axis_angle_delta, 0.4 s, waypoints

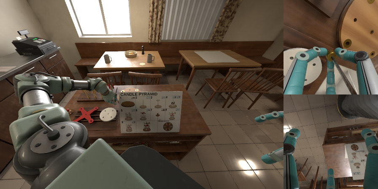R 403 -204 391, 0 0 -100, 0 100 0, 142, tips 0 -82 147, 71 41 147, -71 41 147. L 395 567 78, 31 2 -95, 93 19 31, 20, tips 0 19 145, 15 -9 145, -14 -9 145. Base. Head 37 42. Camera 92 52 668, 59 44 -68, 60 -80 0

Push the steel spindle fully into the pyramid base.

right position: 0.0 0.0 0.0
left position: 11.7 -1.1 -0.3; rotation: -0.62 -0.18 0.76 5.7; gripper: 0.5; thumb: 0.0 -0.9 -0.4; index: -1.1 0.7 -0.6; middle: 1.0 0.6 -0.5
base: 0.0 0.0 0.0
